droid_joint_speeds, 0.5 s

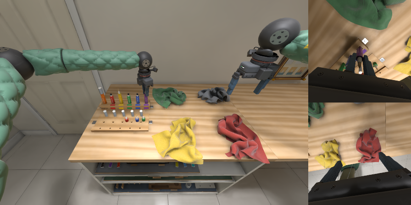R joints 104 78 -84 130 -75 103 -126, 536 -399 260, 0 0 -100, 0 -100 0, 110. L joints 99 32 -99 105 96 -84 -167, 737 30 118, 0 0 -100, -87 -50 0, 21. Torso joints 563. Base. Camera 147 -6 533, 77 -2 -64, -3 -100 0

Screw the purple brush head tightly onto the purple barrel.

[0.00, 0.00, 0.00, 0.00, 0.00, 0.00, 0.00, 0.00, 0.00, 0.00, 0.00, 0.00, 0.00, 0.00, -0.02, 0.73, 0.000, 0.000, 0.000, 0.000]
